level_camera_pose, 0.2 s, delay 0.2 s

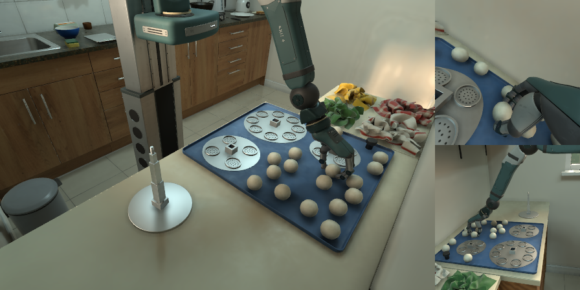R 355 468 537, 13 99 0, 63 -9 -77, 37, tips 15 18 124, 21 72 126, 4 68 125. Base. Camera 494, 2 59 81, 100 -3 0
R589617384513599500563491423037t500500500i500500500m500500500 B500500500

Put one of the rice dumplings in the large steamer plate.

R589614385513599500563492423020t501505499i499496499m500500499
